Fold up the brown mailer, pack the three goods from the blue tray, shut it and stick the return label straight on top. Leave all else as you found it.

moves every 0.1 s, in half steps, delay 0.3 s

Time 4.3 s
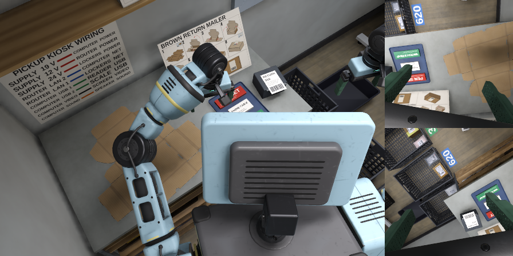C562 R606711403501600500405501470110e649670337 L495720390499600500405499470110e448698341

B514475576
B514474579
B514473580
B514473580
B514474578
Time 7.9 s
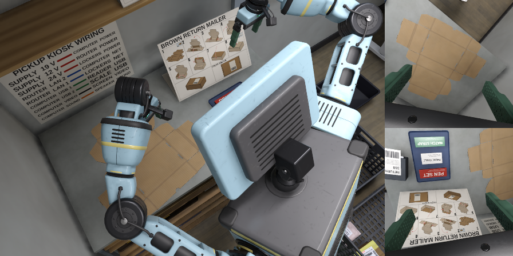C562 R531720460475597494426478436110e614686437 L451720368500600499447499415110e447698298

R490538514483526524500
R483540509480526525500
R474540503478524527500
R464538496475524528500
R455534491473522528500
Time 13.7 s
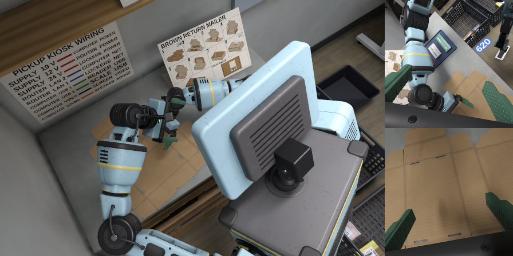C562 R442808403454577455430500572110e543762434 L477727381563569536485557419110e438719289

L509454511501474425500e493558467
L495452509498472422500e494558463
L479456508495472419500e497560462
L460464507489470418500e501560461
L446474507485470416500e504558457
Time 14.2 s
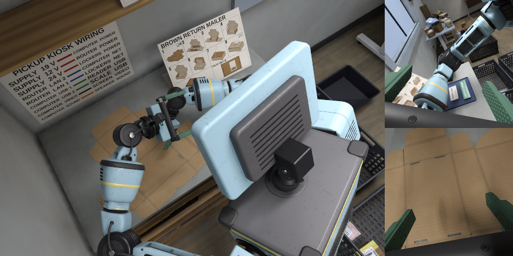C562 R442808403454577455430500572110e543762434 L484716385581518557541552425110e436733281

L434486504481470415500e507556456
L424508503477472416500e509556457
L418526501474472417500e511552455
L417546499472472419500
L421564493467472420500
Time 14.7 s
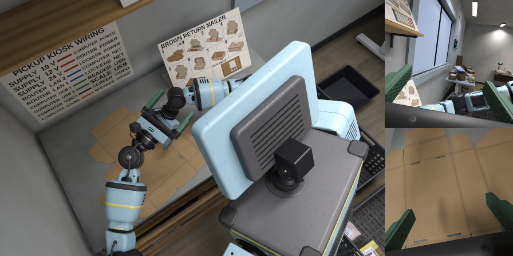C562 R442808403454577455430500572110e543762434 L471708387556472578580493441110e437748269

L428582489464474423500
L436596483464476425500
L449612477463476429500e519538456
L461620468460478432500e521536456
L478624462458480436500
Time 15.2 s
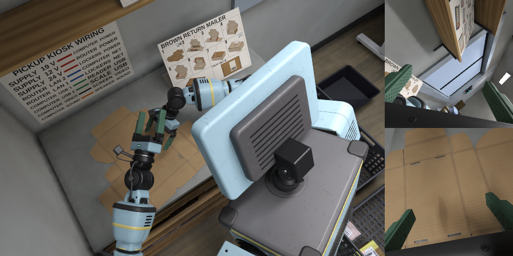C562 R442808403454577455430500572110e543762434 L450725385510474596559424473110e441759257

L490622457459480440500
L502624451458482444500e521522463
L514618446459484448500e521520463
L523610442460486453500e518514466
L530602440462488458500e516512467
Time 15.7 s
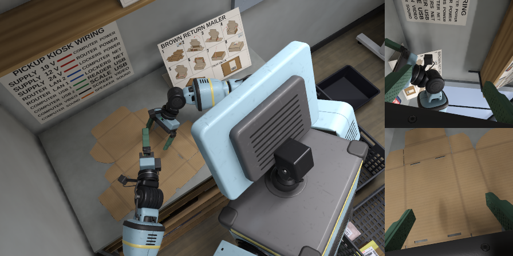C562 R442808403454577455430500572110e543762434 L443760374485518597498402518110e447767245

L534592439464488460500e515510469
L538580440466490465500e514508473
L538566442469492470500e513504477
L537558446470494475500e512504481
L533546451475496478500e509502484
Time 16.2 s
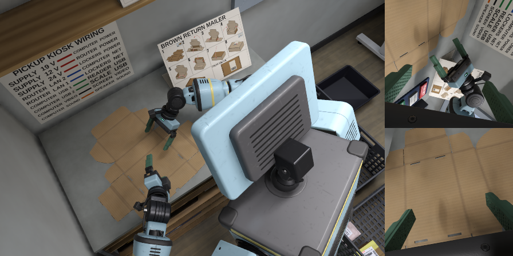C562 R442808403454577455430500572110e543762434 L452786358488554583459421546110e451770237

L531538457478498481500e508502486
L527532464481498486500
L518520474486498490500
L511516482492498493500
L507508492495500496500
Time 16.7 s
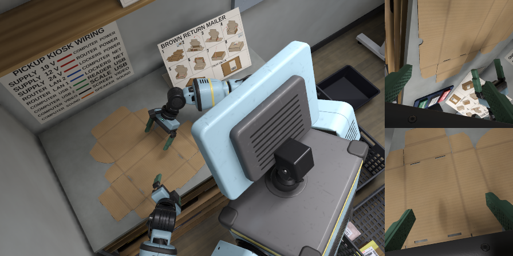C562 R442808403454577455430500572110e543762434 L460798346497572570444441558110e454771232

hold
L500500500500500500500
hold
hold
R500502500500500500479 L500498500500500500480
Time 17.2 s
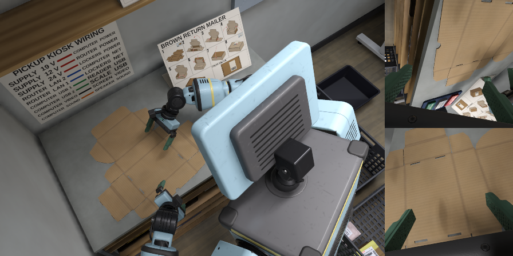C562 R442808403454577455430500572110e543762434 L462801343500576565441447561110e454771231

R499502502500500500460 L501498502500500500461
R499502502500500500463
R500502500500500500460 L501500502500500500460
R500502500500500500471 L502500501
R498504499500500500469
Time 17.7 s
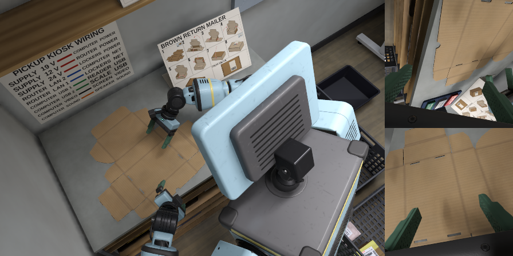C562 R442808403454577455430500572069e543762434 L462800343500576565441447561110e454771231

R495516496 L502500501500500500460
R488532490 L502500501500500500460
R480554484 L502502501500500500460
R474572476 L502506499500500500460
R474578474 L508522494500500500462
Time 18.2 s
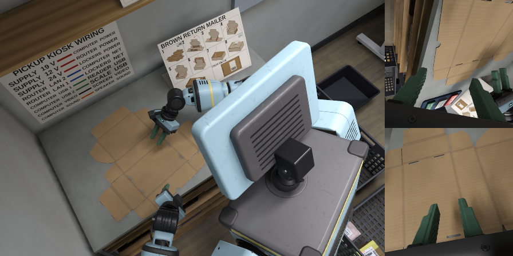C562 R440812402454577455430500572031e542763432 L463800343500576565441447561053e454771232

R477570479 L512538489
R482556484499502502500 L515556484
R487540488 L521570479
R493522494 L524582474
R502514494 L524584474
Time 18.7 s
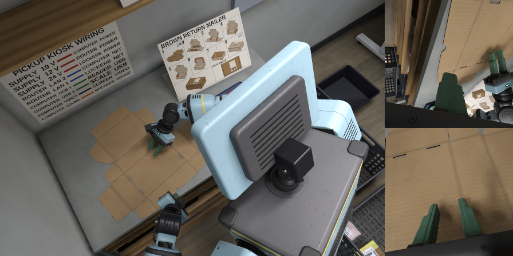C562 R434831396454576455430500572030e535771420 L466810341500576565441447561000e457773229

R516514475e512506510 L513556483
R529514452 L504518495
R538514440
R541516439
R541516437501498496500
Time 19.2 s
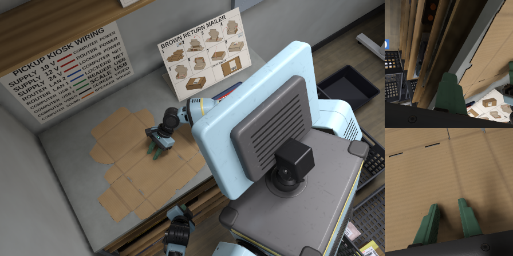C562 R437831391452576455431499572030e536772421 L470824336500576565441447561000e464777224

R540516441
R526516460
R514516481
hold
hold
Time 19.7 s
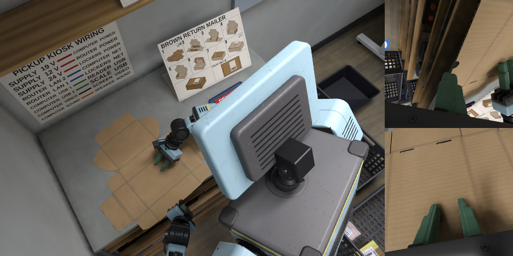C562 R444831379452576455431499572030e542775424 L470824336500576565441447561000e464777224

hold
hold
L498500501
L496500501
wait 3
R507502492
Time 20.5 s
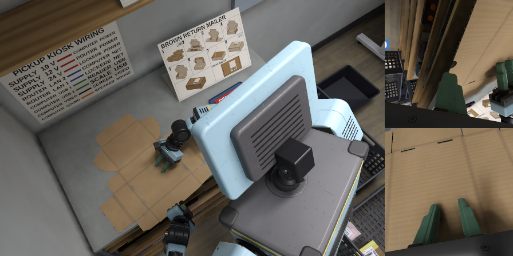C562 R444831379452576455431499572030e543775424 L470824337499576565441447561000e464777224

R502492492501496496505
R478490498500488500500
R452492500497478503505 L499504498
R443498502495472503500 L492534491500504500500
R443500502497472503500 L486566485500506500500
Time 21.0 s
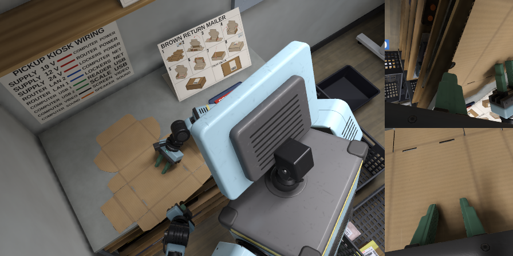C562 R441830378456576452426499568040e540774423 L470824336499576565441447561000e464777224

R465512500499482502500 L482576491501506498500
R487522500 L479568500
R501520502500500500500 L478542512500502500500
L480514519
L485484516
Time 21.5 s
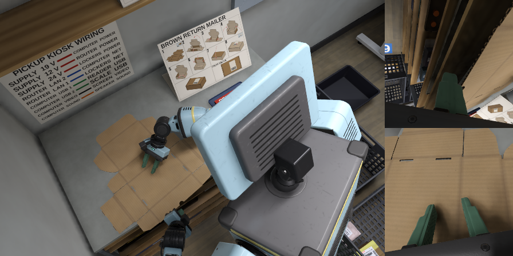C562 R431831378463574444416500555040e526771410 L466838335502575566443447563000e465778224

L491460508
L491444508
L485438514
R503518503 L478440525498498501500
L469446535495496503500
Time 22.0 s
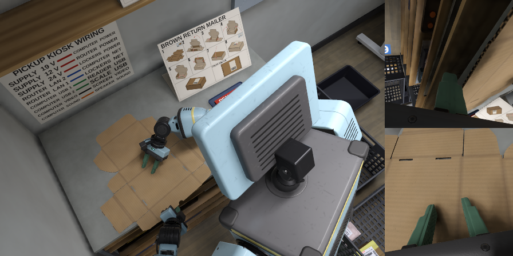C562 R431831378462573443416500555040e526771410 L463833338503576565443447563000e462777226

L462454545488494507500
L459464548481490509500
L456478550476486510500
L452490549474486511500
L450502544470488510500
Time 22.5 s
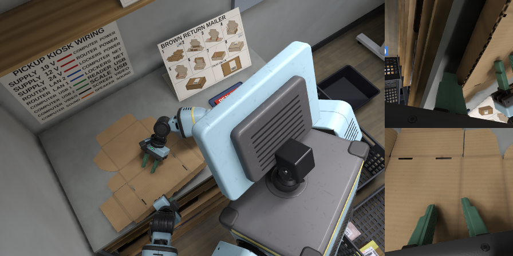C562 R431831379462573443417500555039e526771410 L455821346497582558442451565000e455775237

L452512536469490507500
L456520529470490504500
L464524523472492502500
L472526517475494501500
L478532512477494500500
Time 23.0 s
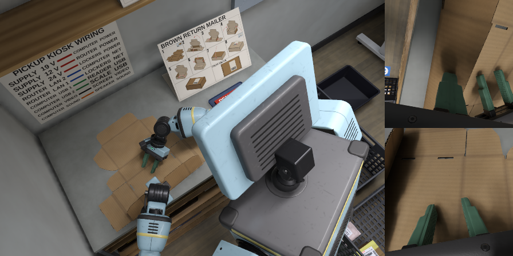C562 R431831379462573443417500555039e526771410 L444823356487594530437469571000e450775261

L480538511482496497500
L483544509487498496500
L484542506
L486540504496500501500
hold
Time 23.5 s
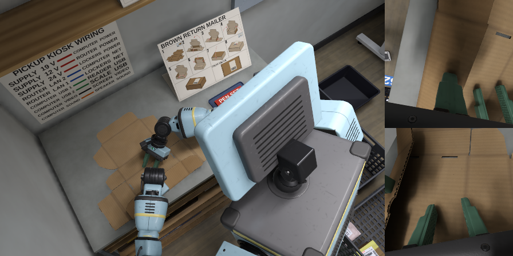C562 R432831379462573444417499555039e526771410 L442826358489598514434482573000e450773274

hold
hold
hold
hold
hold
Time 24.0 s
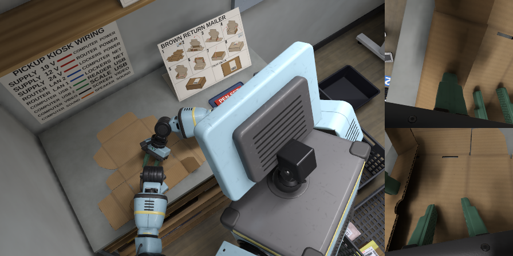C562 R432831379462573443417500555039e526771410 L441828359489598514435482574000e450774275

hold
hold
hold
L483482493496500499530
L479448487493502496536
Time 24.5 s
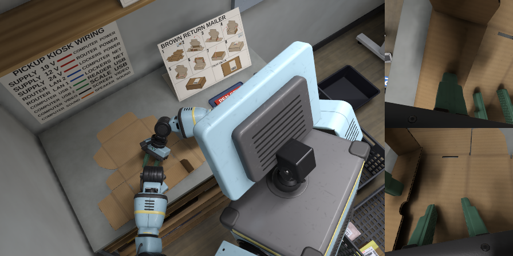C562 R432831379462573443417500555039e526771410 L441828359489598514435482574000e450774275

L486444477491504495500
L510468465490504493510
L523496459492504493500
R503508503 L522514461493504494492
R516474515e518490537 L519530470
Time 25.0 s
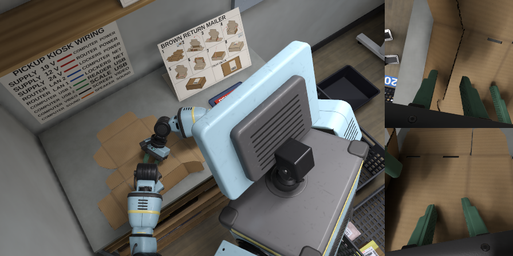C562 R431831379463573443416500555040e526771410 L441818353493599508436490576032e447770273

R531434530e539478568 L511532482498500499476
R540410543497502497500e547472574 L508520494
R549422548490506493500e549478567
R556444558479516486500
R565464569469524478500 L502504501499500498500
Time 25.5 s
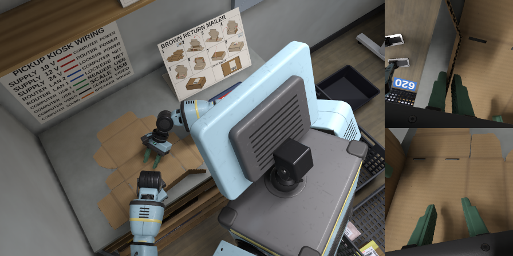C562 R438817385463573443417502556040e533767421 L444823348495600506437492577003e448772268

R572478575462528474500 L507500504502502494500
R573480578460530474500 L514492508507504492500
R573482578458530473500 L518488511510506488500
R576482576458530473500 L516486509508506488500
R576486576458532473500e575496528 L516486509508506488500
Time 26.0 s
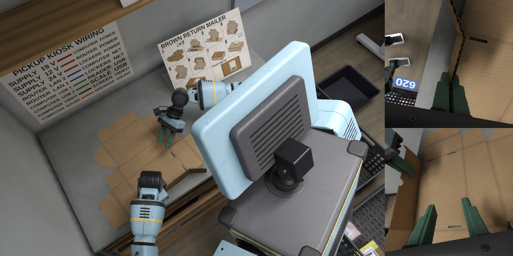C562 R455808404461562432437536568040e551767435 L446822349499600509438492578003e448773267

R573484578458532473500 L516486511508506488500
R573484578458530473500 L516488511508506488500
R570486575458530473500 L516488511508506488500
R559496563458532473500 L514488508508506488500
R543510546458532473500 L512488508508504488500
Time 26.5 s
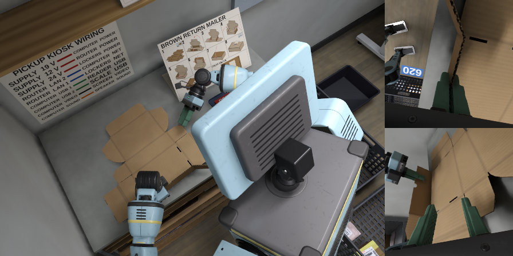C562 R475803425453544424471574560040e571766442 L450818352510598515442493581003e448772267

R517534522458532471500 L509494505
R498546501460530474500
R493536494473518484500 L502502501501502498500
L500502500
hold
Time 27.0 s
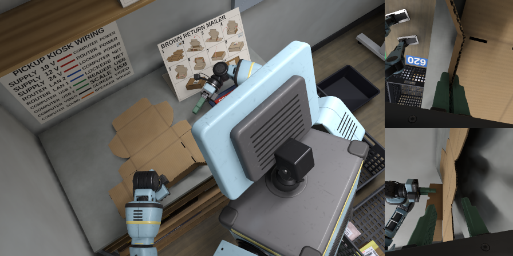C562 R482808433441530425504594534040e581769441 L452816353516597519443493582003e448773266

R501502498500500500500
hold
hold
L502502501
hold
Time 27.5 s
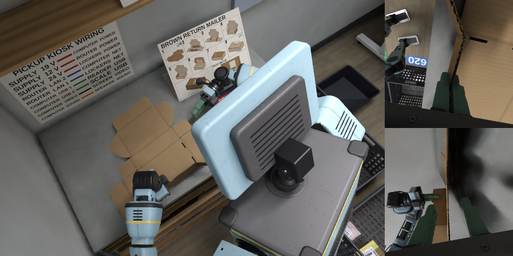C562 R482810432439528426507595530040e581770440 L452816353516597519444493583003e448773266

L502502499
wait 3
R480510484
R458520467501502498496
R445522461
R444516463500500500496
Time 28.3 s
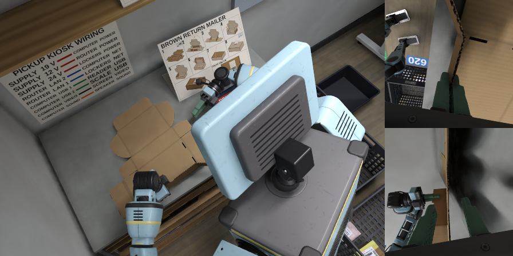C562 R482810432439528426507595530040e579771440 L452816353516597519444493583003e448773266

R444514463e452508486
R444516463500500500497
R444514465
R447514466500502500470
R468508480
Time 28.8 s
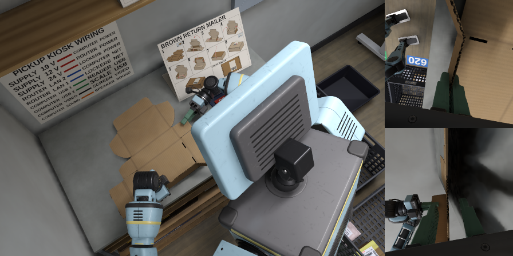C562 R467815422439528426508595530030e567775436 L452816353516597519444493583002e448773266

R490504493
L501500502
R501500502504500501500
R500494500511496505500
R501492498519494512500 L502500501
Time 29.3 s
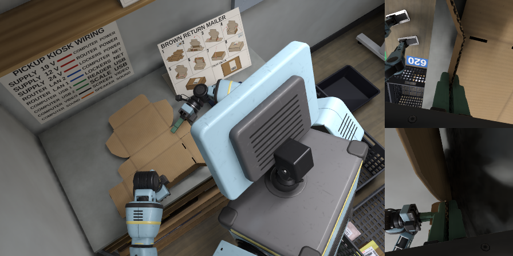C562 R458817416438528426508595529003e560776432 L452816353515597519444493583003e448773267

R503496497522494519500 L504504501499500502500
R505502497520494523500 L506508502496500505500
R504506499524492526500 L507508504496498505500
R502506499529488529500 L508508507496496505500
R500506500532484532500 L514508508496492505500
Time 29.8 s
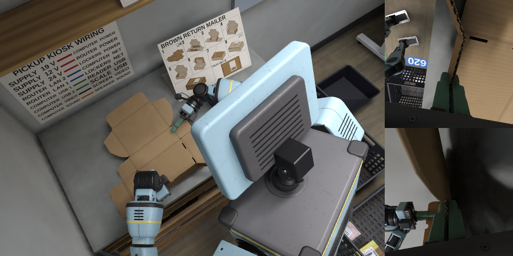C562 R458816416438530427498592540003e563776433 L453817353514597518444493583003e449773267

R499508502534482533500 L519508512496488505500
R501510504532480534500 L523510513496486505500
R501510504532480534500 L523508515496486505500
R501512502531482536500 L521508514496486505500
R502512501530482538500 L521510514494486505500
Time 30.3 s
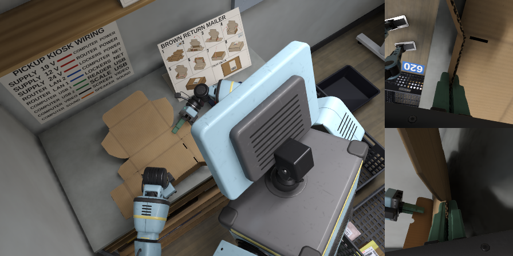C562 R459817416439532427468574559003e561778431 L457820356506599514439493579003e450775272

R504514501530484538500e493504494 L523510515494486507500
R504516501529484538500e495504494 L521510514496486507500
R506516502528484539500e494508492 L521508514496486505500
R506518500526486539500e495510488 L521510514494486505500
R506512502529486538500e498506493 L520508516498486501500
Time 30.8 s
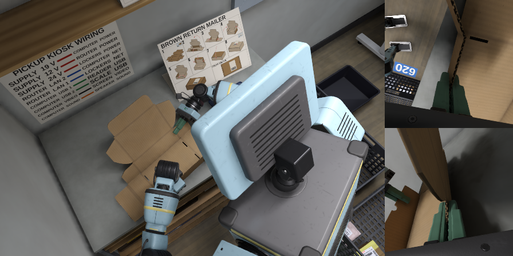C562 R460821417441530425435537566003e559779429 L463823360498600508428493570003e454777280

R504510501528488533500 L518508516498486501528
R501512502519494522500 L511508512
R499512504507498510500
hold
L496494499500498500500
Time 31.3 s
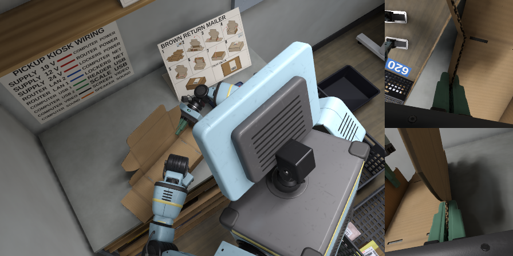C562 R461821416442529424421503561003e559781428 L468824363495600504421493561017e457779286

L494460492
L488428484501494496494e470468489
L473430478505482491500e456454472
L460452474507468483489e462464458
L448472472510456474500
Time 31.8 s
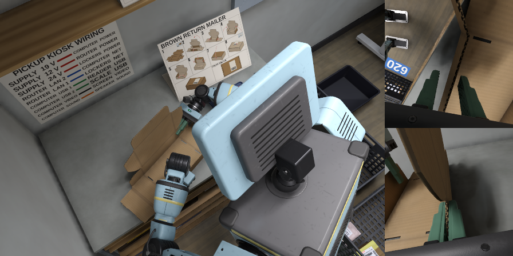C562 R461821416442528424421501561003e558781428 L468818362495600504420493560031e454776285

L439484472511450470493
L435490473511446468500
L437490473513444469496
L437492473513444470500
L436494475511446470495
